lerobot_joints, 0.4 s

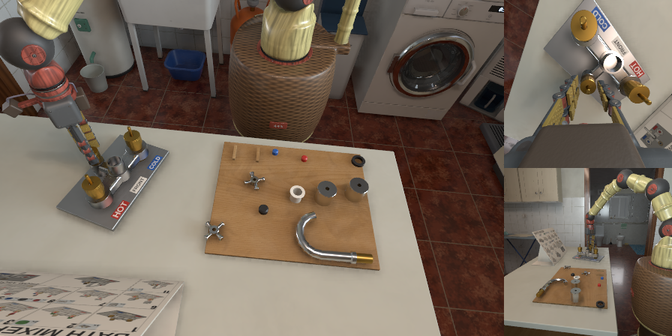R joints 46 28 27 73 0 52 -168, 491 -478 101, -1 1 -100, 85 52 0, 39. Torso joints 205. Camera 952 -96 686, -60 1 -80, -5 100 5
{"j1.pos": 46.2, "j2.pos": 28.4, "j3.pos": 26.9, "j4.pos": 73.2, "j5.pos": 0.3, "j6.pos": 52.2, "j7.pos": -168.0, "grip.pos": 29, "t1.pos": 204.9}

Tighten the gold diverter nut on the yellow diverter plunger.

{"j1.pos": 46.2, "j2.pos": 28.4, "j3.pos": 26.9, "j4.pos": 73.2, "j5.pos": 0.2, "j6.pos": 52.3, "j7.pos": -167.4, "grip.pos": 18, "t1.pos": 204.9}
